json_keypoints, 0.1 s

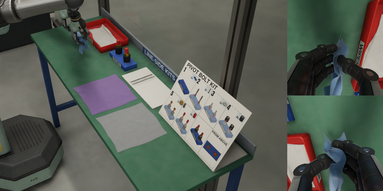R 486 -149 108, 13 0 -99, -99 5 -13, 0, tips 0 -8 143, 23 4 144, 0 9 148, -23 2 144. L 491 26 107, 12 0 -99, 99 -3 12, 2, tips 0 12 144, 23 -5 145, 0 -8 147, -23 -2 145. Base. Camera -166 -1887 1224, 40 65 -64, 85 -52 0
{"right": {"points": [470.4, -148.9, 226.5, 495.7, -149.2, 108.8, 475.9, -148.3, 106.2], "thumb": [0.0, -8.0, 142.7], "index": [23.0, 3.9, 143.8], "middle": [0.0, 9.1, 147.6], "ring": [-23.0, 2.1, 143.6]}, "left": {"points": [477.3, 25.3, 226.5, 502.2, 25.2, 108.6, 480.5, 25.9, 106.1], "thumb": [0.0, 11.7, 143.5], "index": [23.0, -5.2, 145.0], "middle": [0.0, -7.9, 146.9], "ring": [-23.0, -2.5, 144.7]}, "base": [0.0, 0.0, 0.000]}

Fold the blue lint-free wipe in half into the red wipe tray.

{"right": {"points": [478.6, -132.7, 223.3, 506.0, -132.9, 106.1, 486.3, -132.1, 103.2], "thumb": [0.0, 1.7, 138.0], "index": [23.0, 3.6, 143.3], "middle": [0.0, -3.8, 142.5], "ring": [-23.0, 1.1, 143.3]}, "left": {"points": [484.1, 41.1, 223.4, 510.3, 41.2, 105.9, 490.5, 41.6, 103.2], "thumb": [0.0, -0.4, 138.2], "index": [23.0, -2.4, 143.7], "middle": [0.0, 2.4, 142.6], "ring": [-23.0, 1.3, 142.9]}, "base": [-0.1, 0.0, 0.000]}
